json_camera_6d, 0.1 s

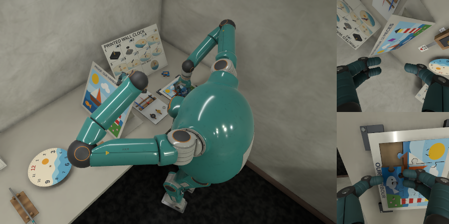R 92 -121 1425, -9 60 79, -73 -58 35, 37, tips 0 -27 129, 12 27 131, -12 27 131. L -220 -98 969, -48 5 87, -20 96 -17, 45, tips 0 31 130, 12 -31 131, -12 -31 131. Base. Camera 1077, 7 -60 -80
{"right": {"position": [0.092, -0.121, 1.425], "rotation": [-0.673, 0.551, -0.495, -0.734, -0.580, 0.353], "gripper": 0.037, "thumb": [0.000, -0.027, 0.129], "index": [0.012, 0.027, 0.131], "middle": [-0.012, 0.027, 0.131]}, "left": {"position": [-0.220, -0.098, 0.969], "rotation": [0.851, 0.260, 0.456, -0.205, 0.964, -0.167], "gripper": 0.045, "thumb": [0.000, 0.031, 0.130], "index": [0.012, -0.031, 0.131], "middle": [-0.012, -0.031, 0.131]}, "base": [0.000, 0.000, 0.000]}

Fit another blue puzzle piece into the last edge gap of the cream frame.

{"right": {"position": [0.093, -0.119, 1.429], "rotation": [-0.670, 0.552, -0.497, -0.736, -0.580, 0.349], "gripper": 0.023, "thumb": [0.000, -0.023, 0.127], "index": [0.012, 0.023, 0.130], "middle": [-0.012, 0.024, 0.130]}, "left": {"position": [-0.220, -0.098, 0.969], "rotation": [0.851, 0.260, 0.456, -0.205, 0.964, -0.167], "gripper": 0.045, "thumb": [0.000, 0.032, 0.130], "index": [0.012, -0.031, 0.131], "middle": [-0.012, -0.031, 0.131]}, "base": [0.000, 0.000, 0.000]}
